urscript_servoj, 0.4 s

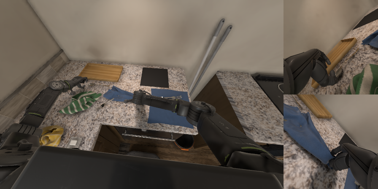R joints 54 8 -87 85 18 -74 78, 501 78 939, 1 0 -100, 99 12 1, 0, tips 13 49 98, 22 46 105, 3 40 103, -10 41 102, -23 42 92. L joints 15 54 -11 66 103 -35 -58, 572 487 990, 39 -11 -92, -88 27 -40, 11, tips 14 -23 89, 15 -56 90, 5 -37 61, -8 -34 55, -18 -33 50. Torso joints 880. Base. Head 6 54. Camera 126 10 1540, 58 6 -81, 10 -100 0
servoj([0.9347, 0.1462, -1.5165, 1.4917, 0.3058, -1.2931, 1.3537]) # right
rq_move(255) # right
set_thumb([0.013, 0.049, 0.098]) # right
set_index([0.022, 0.046, 0.105]) # right
set_middle([0.003, 0.040, 0.103]) # right
set_ring([-0.010, 0.041, 0.102]) # right
set_little([-0.023, 0.042, 0.092]) # right
servoj([0.2666, 0.9407, -0.1964, 1.1568, 1.8042, -0.6111, -1.0138]) # left
rq_move(222) # left
set_thumb([0.014, -0.023, 0.089]) # left
set_index([0.015, -0.056, 0.090]) # left
set_middle([0.005, -0.037, 0.061]) # left
set_ring([-0.008, -0.034, 0.055]) # left
set_little([-0.018, -0.033, 0.050]) # left
set_torso([0.880])
set_base([0.000, 0.000, 0.0000])
set_head([0.0998, 0.9484])

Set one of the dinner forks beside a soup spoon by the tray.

servoj([0.9348, 0.1462, -1.5166, 1.4928, 0.3054, -1.2942, 1.3542]) # right
set_thumb([0.017, 0.061, 0.089]) # right
set_index([0.017, 0.031, 0.098]) # right
set_middle([0.004, 0.038, 0.101]) # right
set_little([-0.023, 0.043, 0.092]) # right
servoj([0.3217, 1.0026, -0.3032, 1.2046, 1.7134, -0.6805, -0.8575]) # left
rq_move(219) # left
set_thumb([0.014, -0.022, 0.090]) # left
set_index([0.014, -0.057, 0.092]) # left
set_middle([0.005, -0.037, 0.062]) # left
set_ring([-0.008, -0.033, 0.055]) # left
set_little([-0.018, -0.033, 0.051]) # left
set_base([0.000, 0.000, 0.0001])
